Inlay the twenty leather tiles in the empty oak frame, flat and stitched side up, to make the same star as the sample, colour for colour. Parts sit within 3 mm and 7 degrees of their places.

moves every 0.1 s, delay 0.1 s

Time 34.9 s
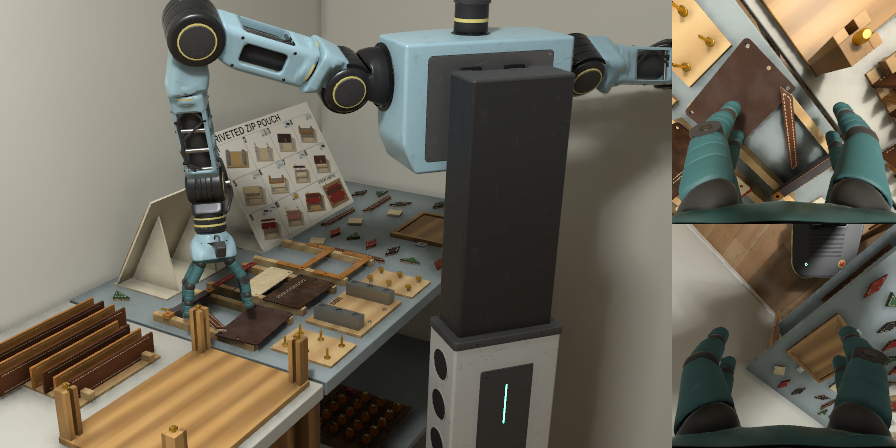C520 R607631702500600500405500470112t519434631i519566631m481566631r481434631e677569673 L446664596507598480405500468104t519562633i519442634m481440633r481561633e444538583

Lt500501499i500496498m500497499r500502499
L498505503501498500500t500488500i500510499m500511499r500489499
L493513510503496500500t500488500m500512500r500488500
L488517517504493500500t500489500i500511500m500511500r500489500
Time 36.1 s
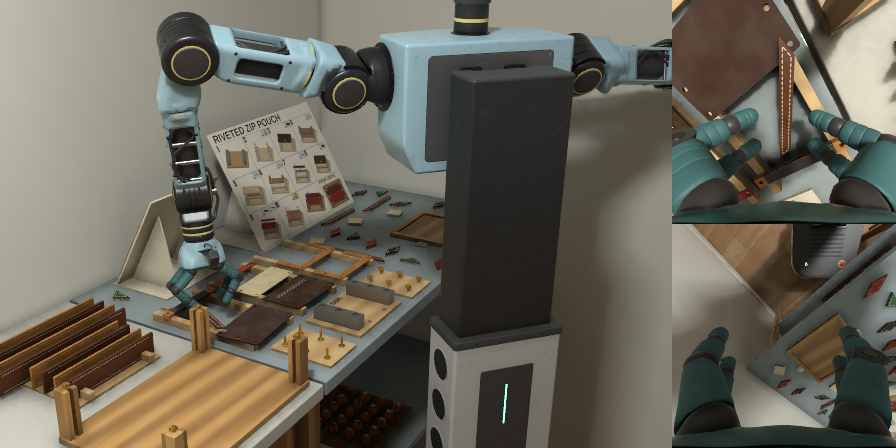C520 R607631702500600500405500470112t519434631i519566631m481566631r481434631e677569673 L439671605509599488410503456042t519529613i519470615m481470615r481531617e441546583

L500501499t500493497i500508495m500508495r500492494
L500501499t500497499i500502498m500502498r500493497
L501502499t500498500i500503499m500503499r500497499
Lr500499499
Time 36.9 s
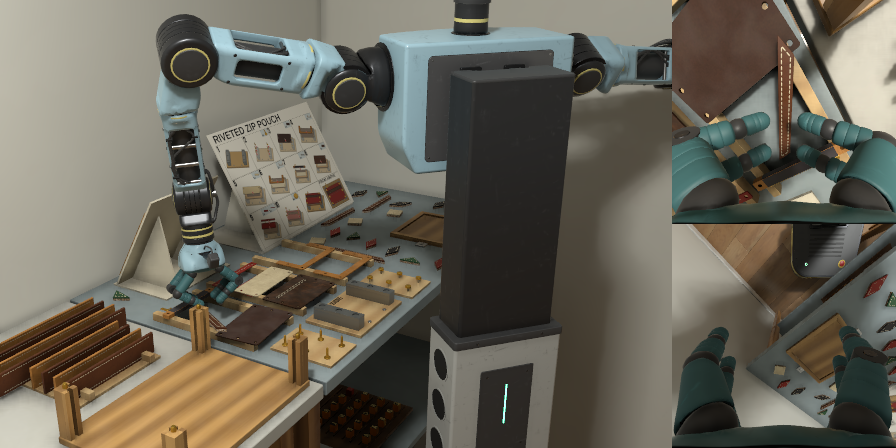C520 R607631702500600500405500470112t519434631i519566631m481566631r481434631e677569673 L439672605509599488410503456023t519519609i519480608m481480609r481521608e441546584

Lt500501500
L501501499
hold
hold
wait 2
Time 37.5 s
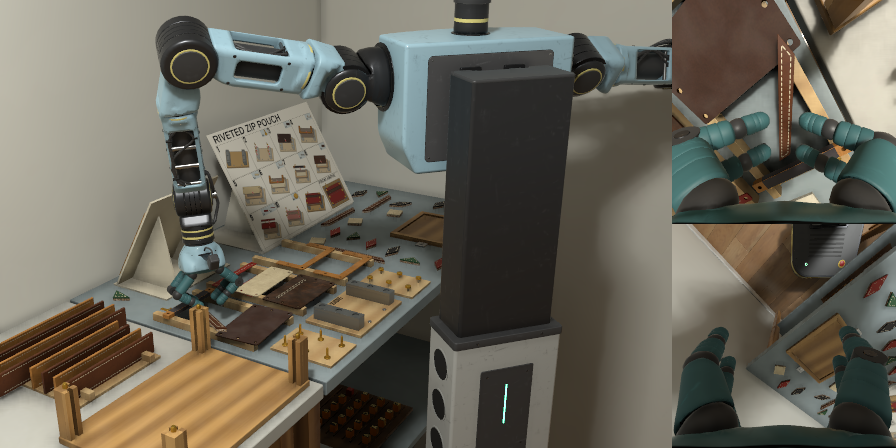C520 R607631702500600500405500470112t519434631i519566631m481566631r481434631e677569673 L439672605509599488410503456024t519520609i519480609m481479609r481520609e441547584

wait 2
L500504499t500499500i500501500m500501500r500499500
L500508499500500501500t500497498i500504498m500504498r500496498
L500511499t500499500i500501500m500501500r500499500
L501512499t500498499i500503499m500503499r500497499
L501511499t500500501i500500501m500500501r500500501
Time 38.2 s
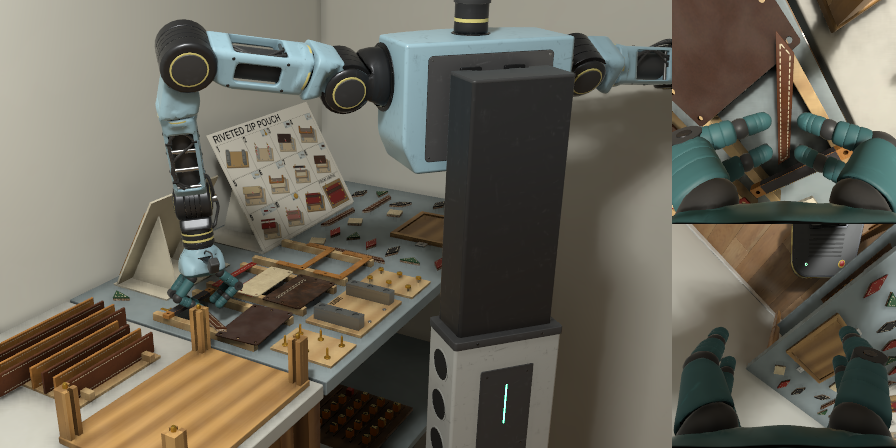C520 R607631702500600500405500470112t519434631i519566631m481566631r481434631e677569673 L439675605509599488410503456020t519519608i519482608m481481608r481518608e440549584

L500510499t500498499i500503499m500503499r500497499
L501507499t500500501i500501500m500501500r500500501
L501504499t500498499i500503499m500504499r500497499
Lt500500501i500500501m500501500r500500501
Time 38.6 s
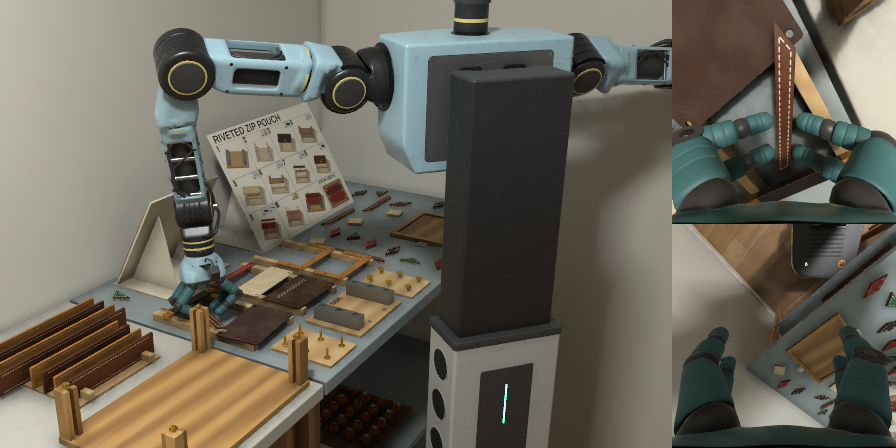C520 R607631702500600500405500470112t519434631i519566631m481566631r481434631e677569673 L439678605509599488410503456018t519518608i519483608m481483608r481516608e439552585

Lt500498499i500503499m500503499r500497499
Lt500500501i500499501m500499501r500501501
hold
Lr500502501
hold
Lt500495500i500504500m500504500r500496500
hold
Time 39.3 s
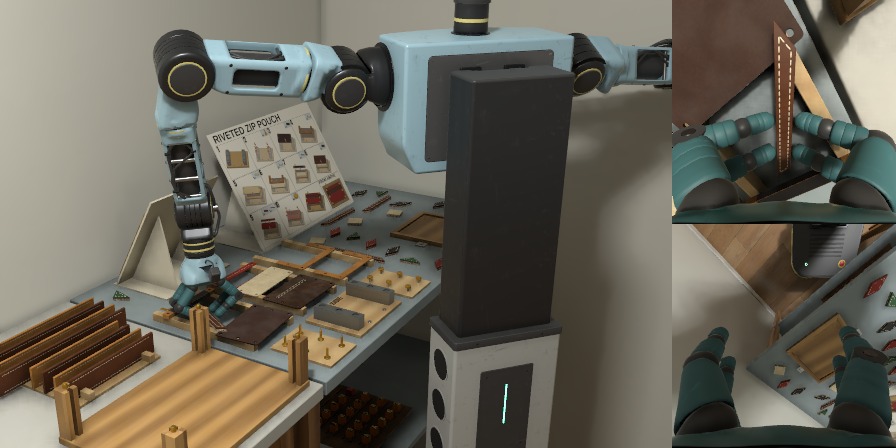C520 R607631702500600500405500470112t519434631i519566631m481566631r481434631e677569673 L439679605509599488410503456016t519516609i519484609m481484609r481516609e439553585

Lt500495500i500505500m500505500r500495500
Lt500495500i500504500m500505500r500495500
Lt500499500i500500501m500500501r500495500
Lt500499499i500501499m500501499r500499499
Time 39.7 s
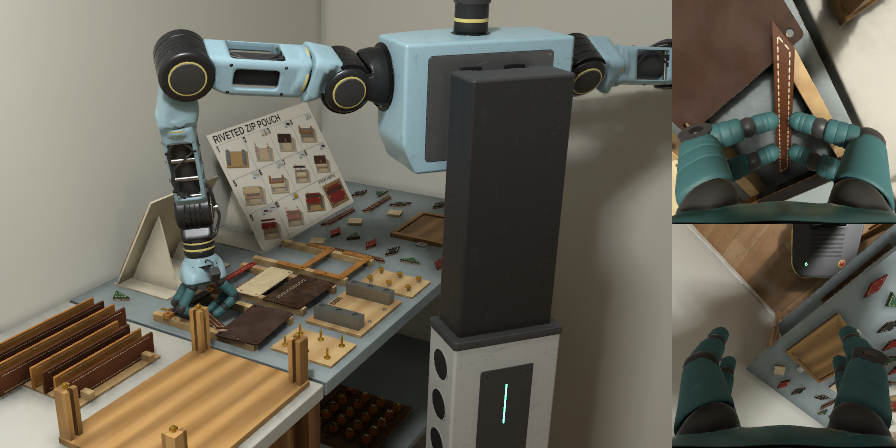C520 R607631702500600500405500470112t519434631i519566631m481566631r481434631e677569673 L439678605509599488410502456007t519511609i519488609m481489609r481511609e439552585

Lt500497498i500505498m500504498r500496498
Li500506497m500505497r500496497
L500499499t500497498m500506497r500495497
L500495499t500496497i500506496r500494496
L500489499i500507496m500507496
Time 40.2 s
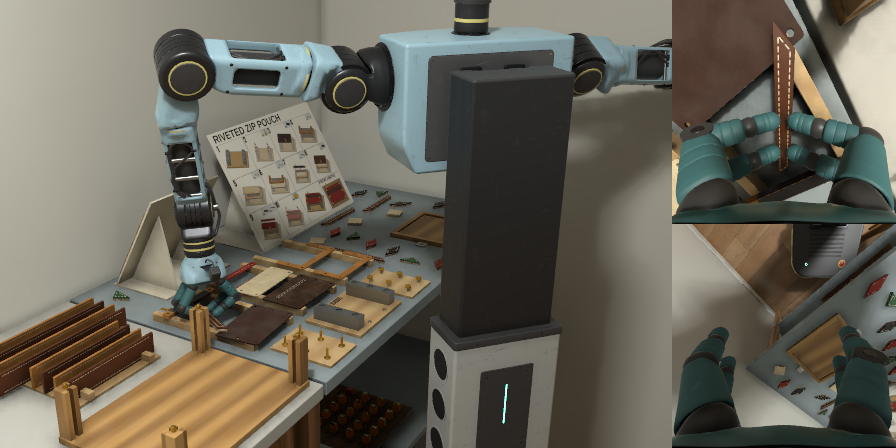C520 R607631702500600500405500470112t519434631i519566631m481566631r481434631e677569673 L439678605509599488410503456005t519510609i519489609m481489609r481511609e439552585

L500483499t500495497i500507495m500507495r500493495
L505479503501503500500i500508495m500508495
L513478510501507500500
L525482521501514500500
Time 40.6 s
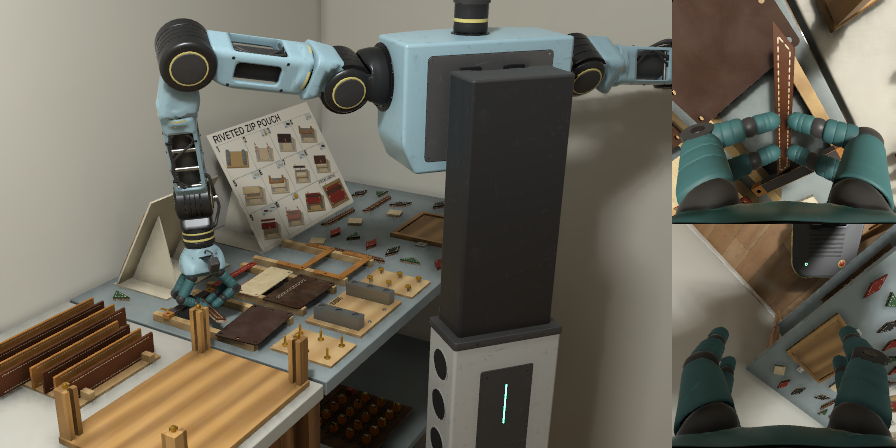C520 R607631702500600500405500470112t519434631i519566631m481566631r481434631e677569673 L440672606508599488409503459005t519510609i519489609m481489609r481511609e441546584

L537490531501522501500
L546496540501528501500
L553499546502533501500
L557499550503535500500
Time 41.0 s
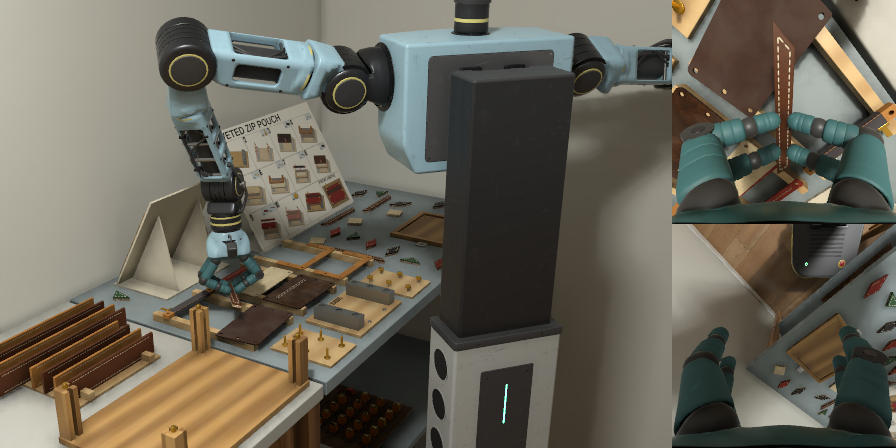C520 R607631702500600500405500470112t519434631i519566631m481566631r481434631e677569673 L452669616504599487402502482005t519510609i519489609m481489609r481511609e440548585

L559499551503536500500
L560499552503536500500
L560499551503536500500
L560499551503536500500
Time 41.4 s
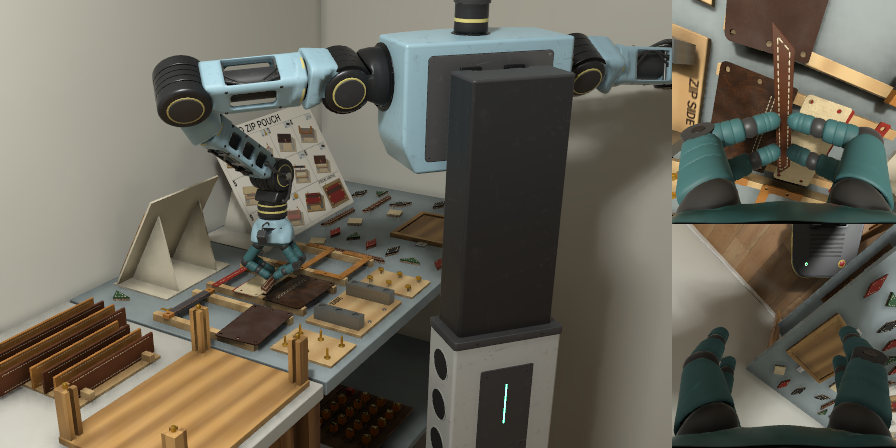C520 R607631702500600500405500470112t519434631i519566631m481566631r481434631e677569673 L472669633500599489403502524005t519510609i519489609m481489609r481511609e437564590

L559499551503536500500e512572544
L559499551502536499500
L560499551502537499500
L560499550502537499500
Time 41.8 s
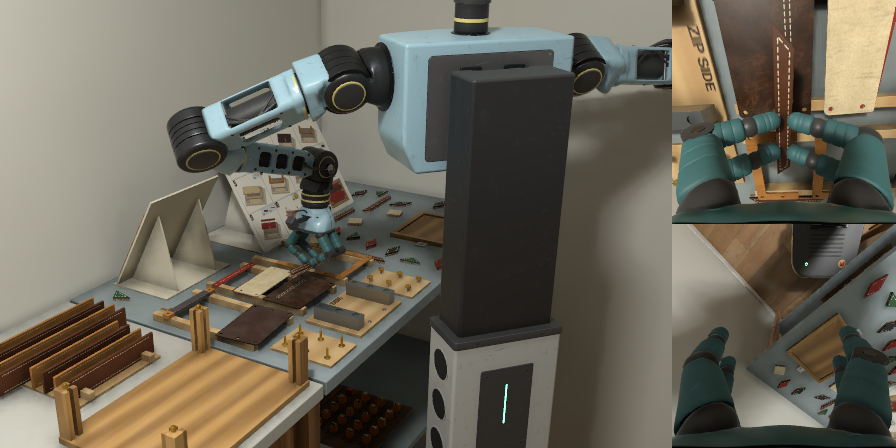C520 R607631702500600500405500470112t519434631i519566631m481566631r481434631e677569673 L494669653496600493425502566005t519510609i519489609m481489609r481511609e442593608

L560499550503537499500
L560499551503536498500
L560499550502536498500
L560499550502536498500
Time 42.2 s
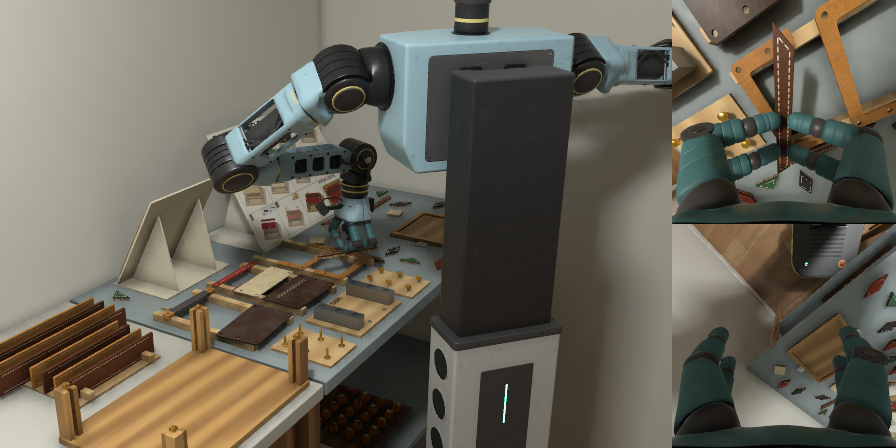C520 R607631702500600500405500470112t519434631i519566631m481566631r481434631e677569673 L512669668495600496455501589005t519510609i519489609m481489609r481511609e451605623

L559499550502537498500
L559499551502537497500
L559499551501537497500
L559501550501536497500
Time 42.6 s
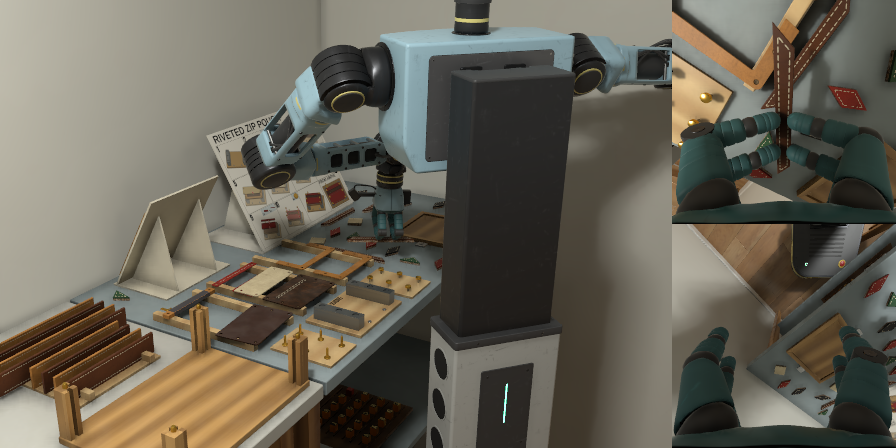C520 R607631702500600500405500470112t519434631i519566631m481566631r481434631e677569673 L534669688496600498502502600005t519510609i519489609m481489609r481511609e472610648

L558506550501536497500i500508494m500508494r500493496
L553511545501533497500
L545515539501528497500
L533515529502521497500
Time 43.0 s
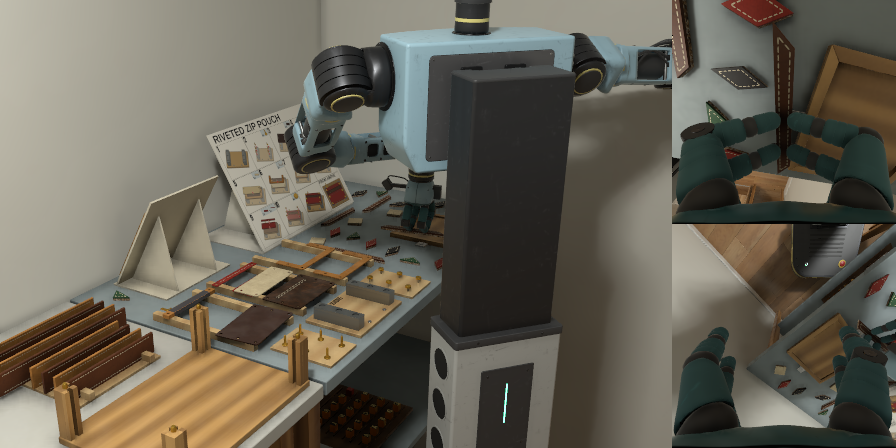C520 R608631703500600500405500470112t519434631i519566631m481566631r481434631e677569673 L551672702498600498537502593005t519510609i519489609m481489609r481511609e487607658

L521511519502514498500
L511507510502508498500
hold
hold
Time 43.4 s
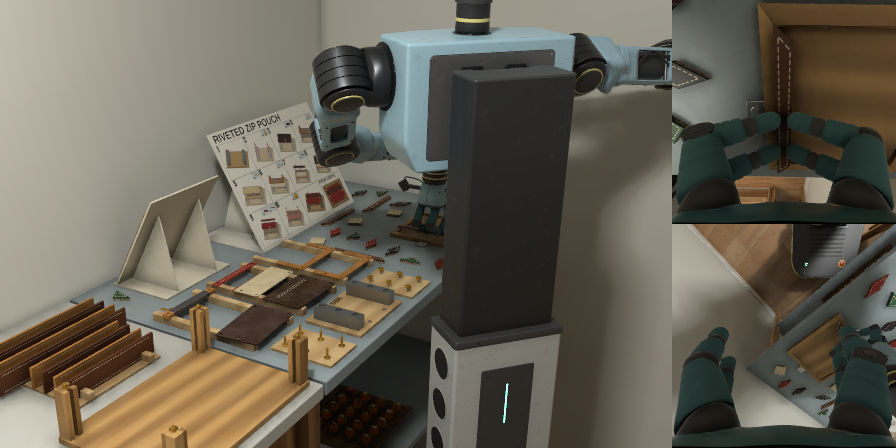C520 R607631702500600500405500470112t519434631i519566631m481566631r481434631e677569673 L559676709500600499552501585005t519510609i519489609m481489609r481511609e500604663

hold
hold
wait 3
L498500498
hold
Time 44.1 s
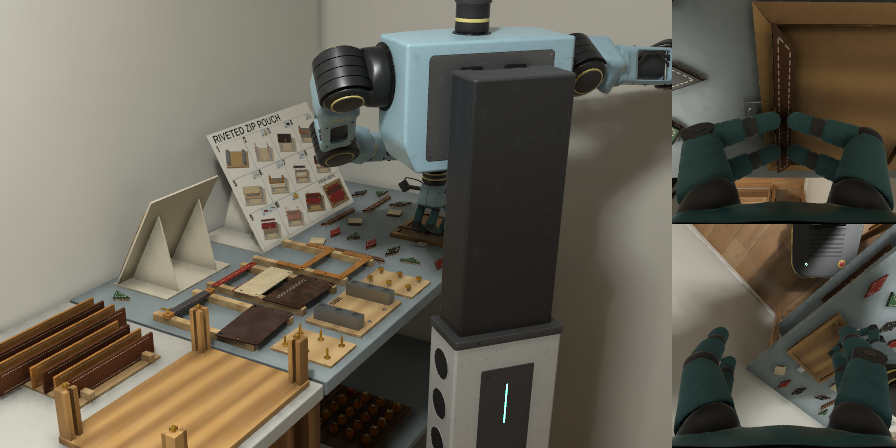C520 R608631702500600500405500470112t519434631i519566631m481566631r481434631e677569673 L559676709500600500552500585005t519510609i519489609m481489609r481511609e500605663

hold
hold
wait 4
L500501499
L500502499
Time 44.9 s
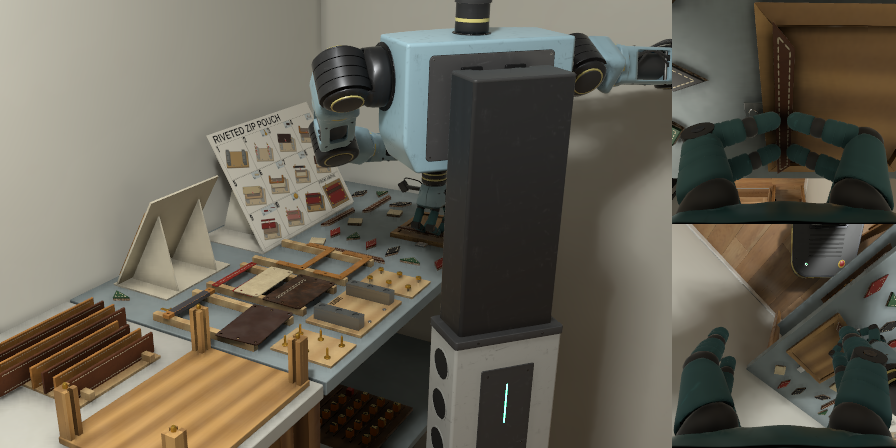C520 R607631702500600500405500470112t519434631i519566631m481566631r481434631e677569673 L559676709500600500552500585005t519510609i519489609m481489609r481511609e500605662

L500504499
L499505498
L498506498
hold
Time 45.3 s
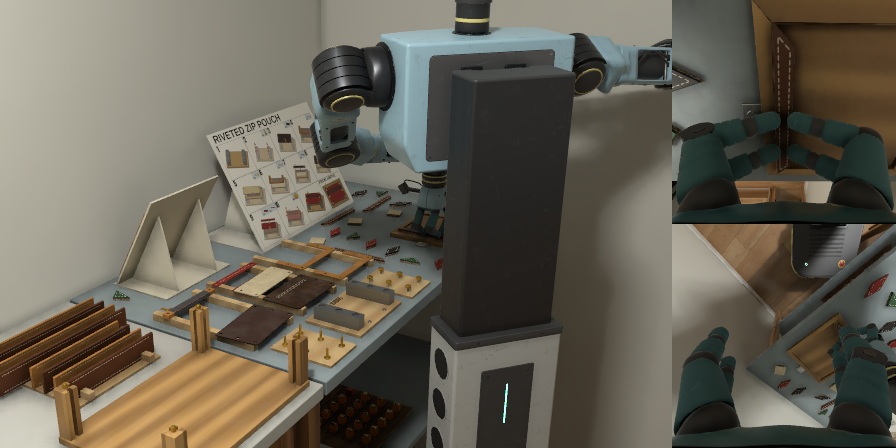C520 R607631702500600500405500470112t519434631i519566631m481566631r481434631e677569673 L559677709500600500552500585005t519510609i519489609m481489609r481511609e500605662

L499502498
hold
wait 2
Lt500498499i500504497m500504497r500496498
L499498499t500501500i500501500m500499500r500500499
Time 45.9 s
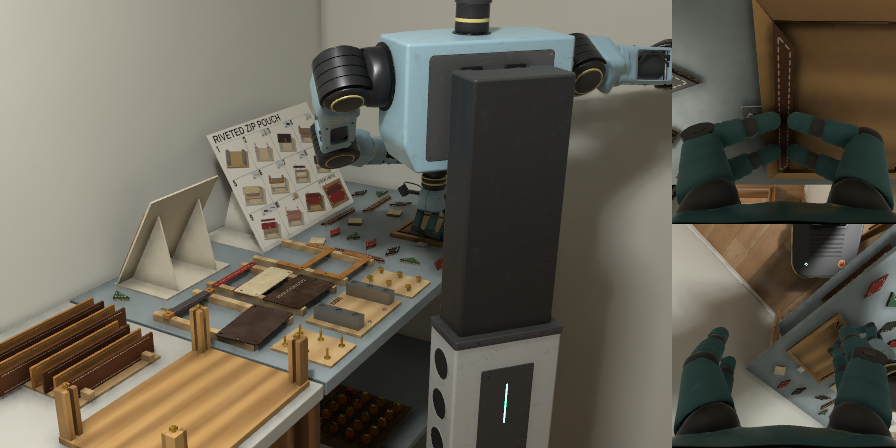C520 R607631702500600500405500470112t519434631i519566631m481566631r481434631e677569673 L559678708500600500552500585005t519510609i519489609m481489609r481511609e500605662

Lt500502500i500498500m500498500r500502500
L499496499t500505500i500495500m500495500r500505500
L499494499t500510500i500489500m500489500r500511500
L499490498t500514502i500486502m500486502r500514502
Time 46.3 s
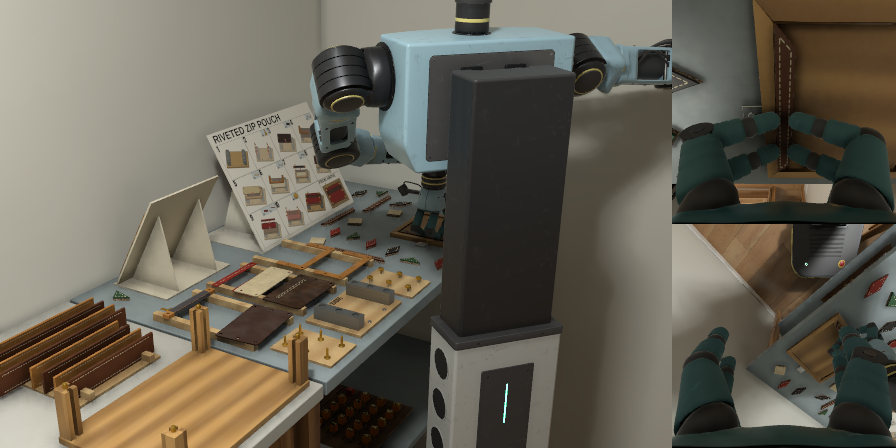C520 R607631702500600500405500470112t519434631i519566631m481566631r481434631e677569673 L559678708500600500552500585008t519512609i519488609m481488609r481512609e500605662

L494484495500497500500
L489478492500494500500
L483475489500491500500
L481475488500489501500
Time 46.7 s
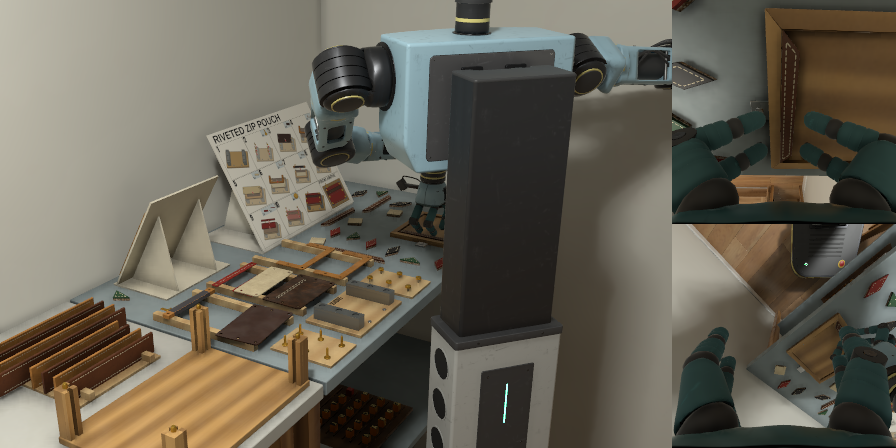C520 R608631702500600500405500470112t519434631i519566631m481566631r481434631e677569673 L558673708500600500550499587034t519526611i519475611m481475611r481525611e496605662

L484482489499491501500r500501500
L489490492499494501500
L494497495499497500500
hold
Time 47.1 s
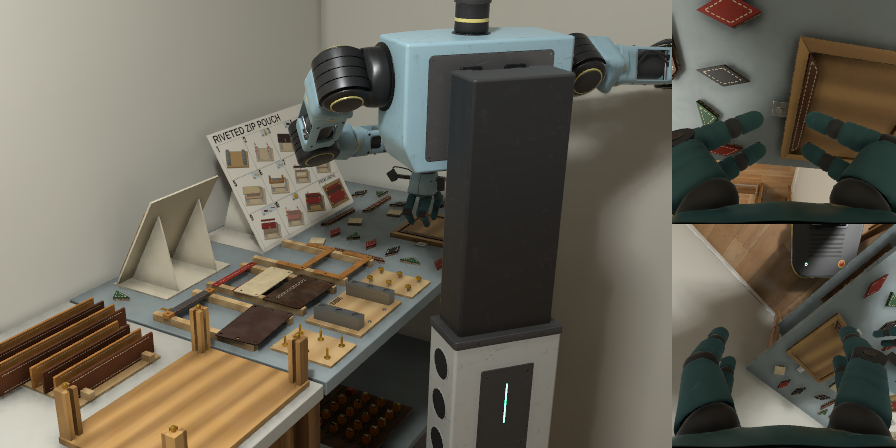C520 R607631702500600500405500470112t519434631i519566631m481566631r481434631e677569673 L552667704500600500541500591036t519526611i519474611m481474611r481526611e489604661

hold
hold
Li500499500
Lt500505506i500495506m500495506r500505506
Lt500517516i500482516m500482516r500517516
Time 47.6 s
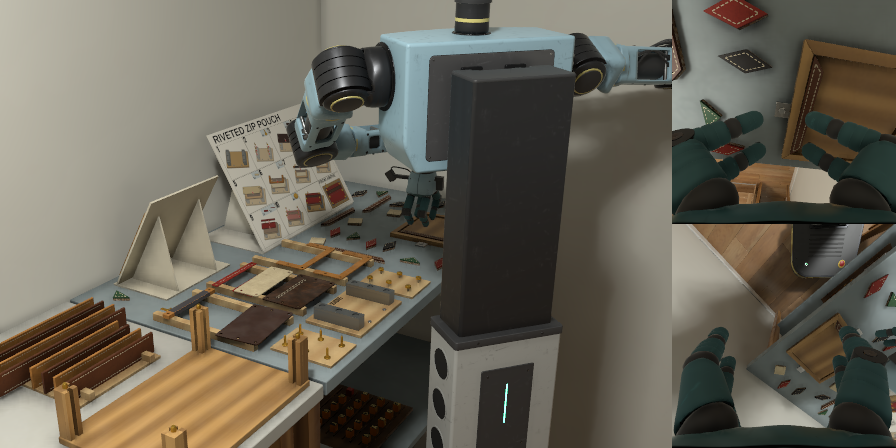C520 R607631702500600500405500470112t519434631i519566631m481566631r481434631e677569673 L552667704500600500540500592036t519526611i519474611m481474611r481526611e489604661

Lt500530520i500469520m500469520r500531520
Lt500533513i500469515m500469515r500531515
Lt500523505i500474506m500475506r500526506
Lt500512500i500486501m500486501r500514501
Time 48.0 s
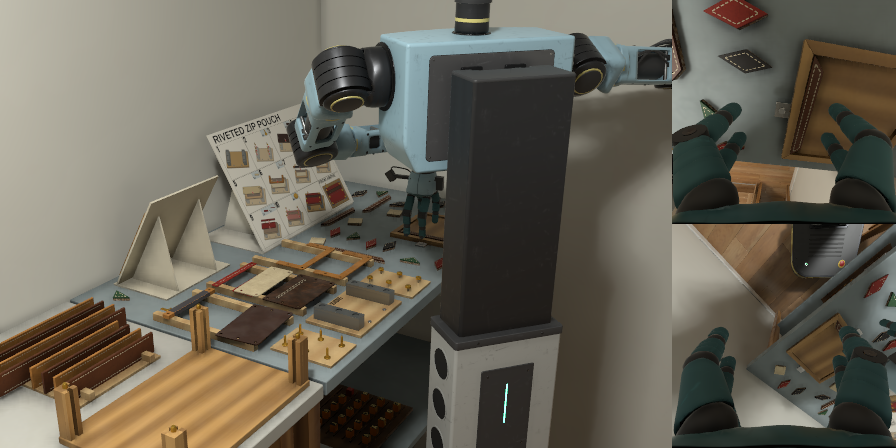C520 R607631702500600500405500470112t519434631i519566631m481566631r481434631e677569673 L552667704500600500540500592099t519559631i519444631m481444631r481556631e489604661

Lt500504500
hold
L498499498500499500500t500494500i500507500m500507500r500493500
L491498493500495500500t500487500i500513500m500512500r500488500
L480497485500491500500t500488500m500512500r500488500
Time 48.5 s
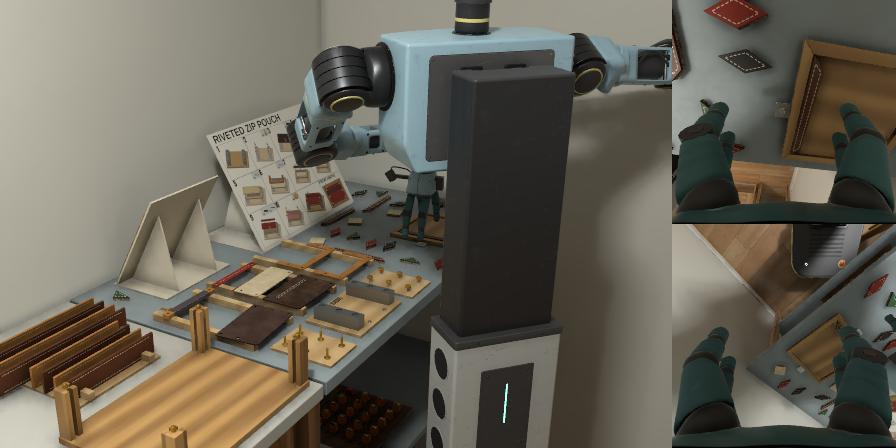C520 R607631702500600500405500470112t519434631i519566631m481566631r481434631e677569673 L551667704500600500539500592109t519563631i519437631m481437631r481563631e488604661

L466497475500484500500t500488500i500511500m500511500r500489500
L454498467500479500500t500488500i500512500m500511500r500489500
L444499460500474500500t500489500i500511500m500511500r500489500
L438500456500471500500t500498500i500504500m500503500r500496500
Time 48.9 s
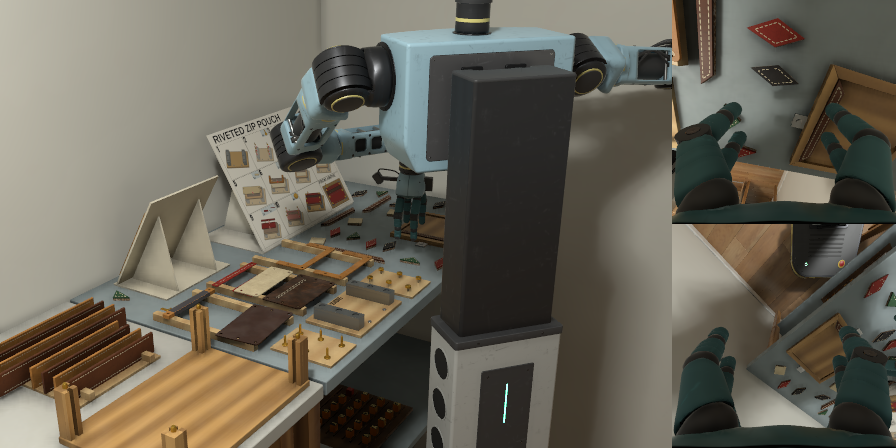C520 R608631703500600500405500470112t519434631i519566631m481566631r481434631e677569673 L542666698500600500525500597083t519549631i519450631m481449631r481551631e478606655

L435500453499469500500t500494500i500510500m500510500r500490500
L434500452499468501500t500498500i500502500m500501500r500499500
L434500452499469501500t500493500i500508500m500508500r500492500
L434500452499469501500t500501500i500499500m500500499r500500499
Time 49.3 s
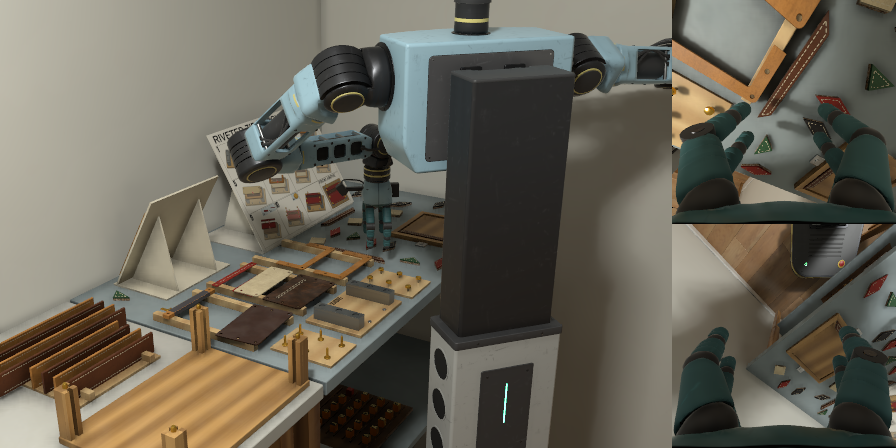C520 R607631702500600500405500470112t519434631i519566631m481566631r481434631e678568673 L519666681500600501485499599066t519542631i519459631m481458632r481542631e454604633

L434500452499469500500t500501500
L434501452499468500500m500498500r500502500
L434500452499468500500m500499500
L434500453499469501500
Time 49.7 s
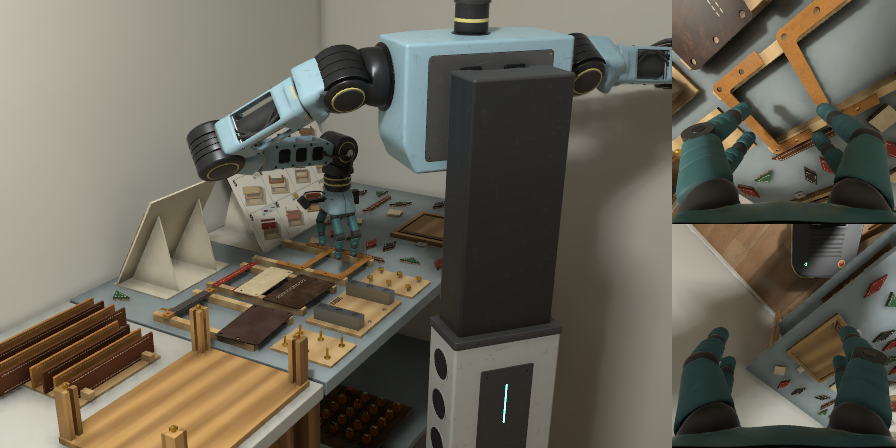C520 R607631702500600500405500470112t519434631i519566631m481566631r481434631e677569673 L499666667501600501455499589067t519542631i519459631m481458631r481541631e444596616

L435499453499469501500
L437500454499470500500
L445501460499474500500
L455503467500479500500
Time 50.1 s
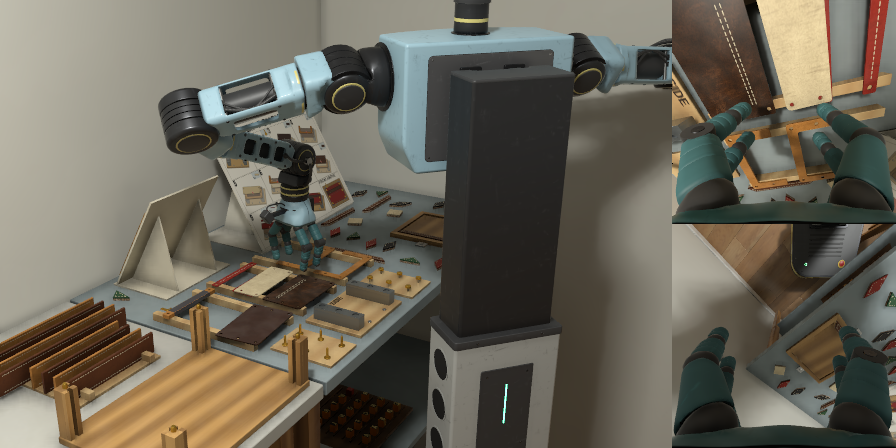C520 R607631702500600500405500470112t519434631i519566631m481566631r481434631e677569673 L477666652500600500426500567067t519542631i519458631m481458631r481542631e437576597

L469504477500485500500
L480504485500490501500
L490503492
hold
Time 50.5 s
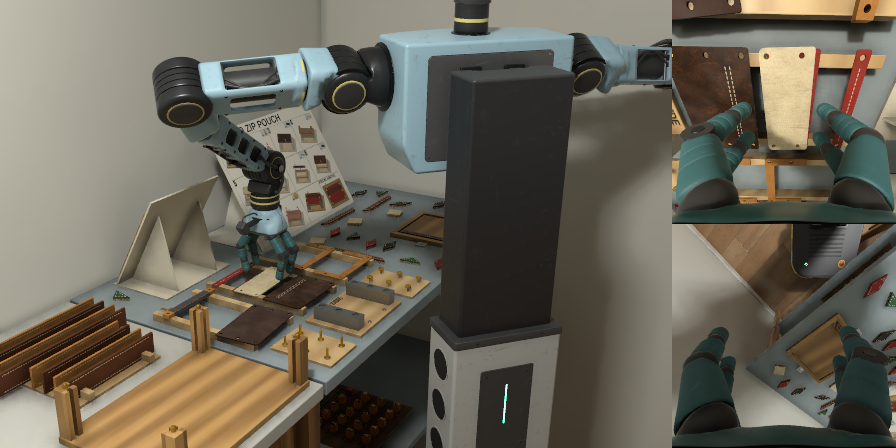C520 R607631702500600500405500470112t519434631i519566631m481566631r481434631e677569673 L464667643500600501414500551067t519542631i519458631m481458631r481542631e437564590

hold
hold
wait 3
L502499500
hold
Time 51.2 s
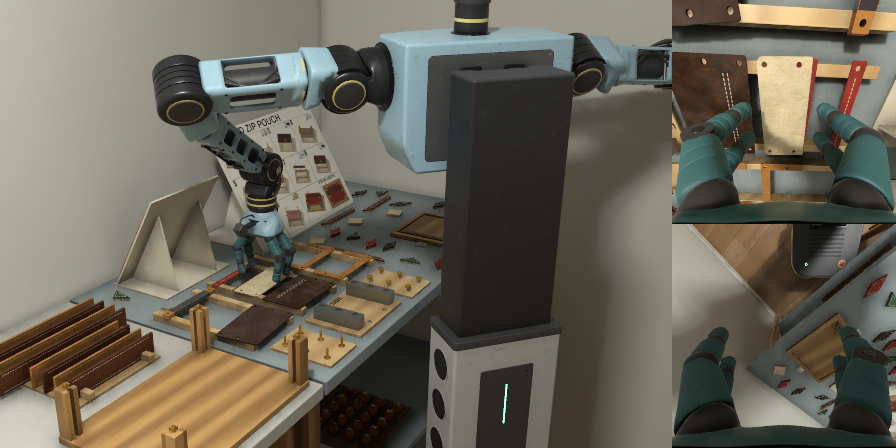C520 R607631702500600500405500470112t519434631i519566631m481566631r481434631e677569673 L463668643499600500413499549067t519542631i519458631m481458631r481542631e437564590

hold
hold
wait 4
L499505499500502499500t500498500i500503500m500503500r500497500
L498509499500503499500t500494500i500509500m500509500r500491500
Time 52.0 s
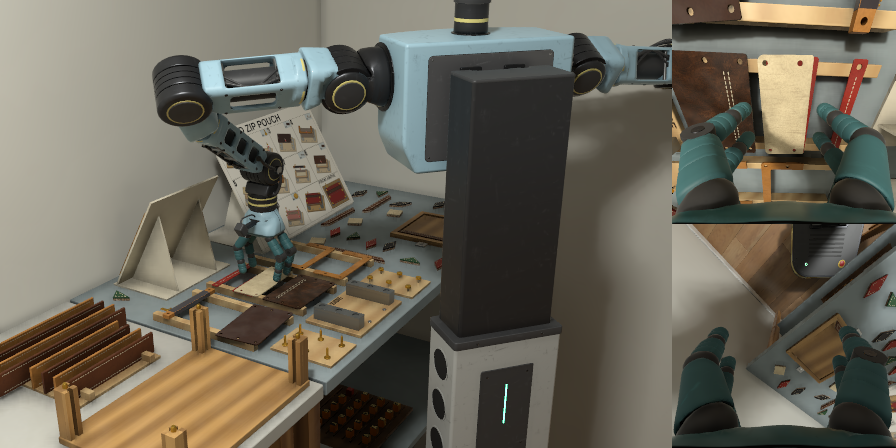C520 R607631702500600500405500470112t519434631i519566631m481566631r481434631e677569673 L464668643499600500413499549067t519542631i519458631m481458631r481542631e437564590

L498512500t500498500i500503500m500503500r500497500
L499510500500502500500t500493499i500510499m500510499r500490499
L499508500t500501500i500498500m500498500r500502500
L498505500
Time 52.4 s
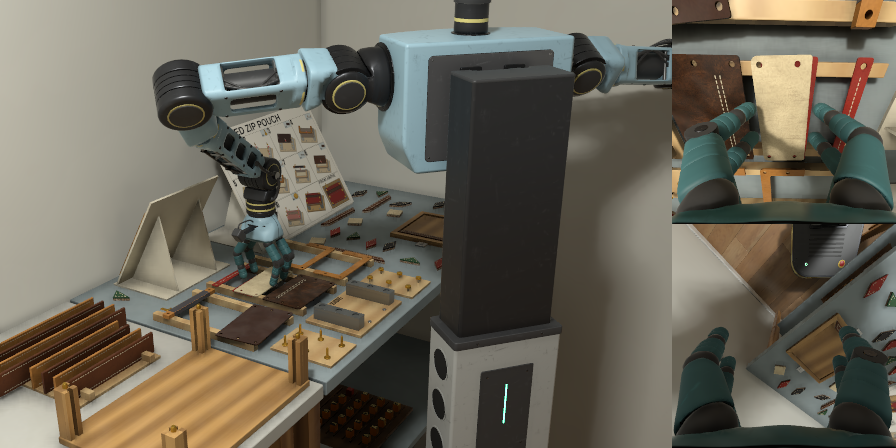C520 R607631702500600500405500470112t519434631i519566631m481566631r481434631e677569673 L463671643500600500414500552058t519538631i519464631m481463631r481537631e437566591

L496503501
L496501502i500497500
Li500498500
Li500498500
